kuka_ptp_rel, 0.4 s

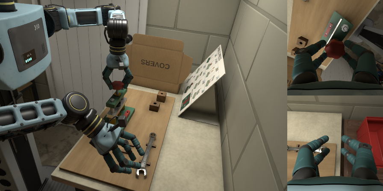R joints 87 74 -105 127 -153 59 -8, 533 -287 993, 76 -9 -65, -11 -99 0, 29, tips 19 -22 131, 19 23 131, -19 23 131, -19 -23 131. L joints 95 27 -88 105 -85 92 -82, 418 44 1045, 0 0 -100, -94 -34 0, 41, tips 19 29 130, 19 -29 131, -19 -28 130, -19 28 131. Torso joints 740. Base. Camera 563 -669 1443, -4 85 -52, 99 9 7

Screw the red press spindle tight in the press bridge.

R: GRIP(29.0)
L: PTP_REL {A1 0.75, A2 -0.09, A3 -0.92, A4 -0.18, A5 0.59, A6 -0.60, A7 49.91}
L: GRIP(45.5)
L: SET_thumb({thumb_x 0.0, thumb_y 1.4, thumb_z 0.6})
L: SET_index({index_x 0.0, index_y -1.3, index_z 0.5})
L: SET_middle({middle_x 0.0, middle_y -2.1, middle_z 0.5})
L: SET_ring({ring_x 0.0, ring_y 2.2, ring_z 0.0})
